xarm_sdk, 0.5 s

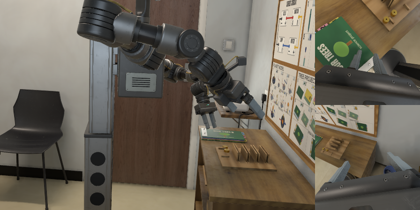R 342 -524 316, 71 25 -66, 38 -92 7, 110. L 433 194 69, 25 -47 -85, -89 -46 0, 35. Base. Camera -36 -1546 544, 11 97 -21, 99 -10 5
right.set_servo_cartesian([342.2, -523.6, 315.9, 174.4, -48.1, 26.7])
right.set_gripper_position(850)
left.set_servo_cartesian([432.7, 194.1, 69.5, -179.9, -32.1, -62.4])
left.set_gripper_position(268)
base.move(0.0, 0.0, 0.0)

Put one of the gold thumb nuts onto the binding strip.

right.set_servo_cartesian([342.7, -524.1, 315.4, 174.4, -48.1, 26.7])
left.set_servo_cartesian([447.0, 131.8, 67.3, -179.7, -20.2, -23.7])
base.move(0.0, 0.1, 0.0)
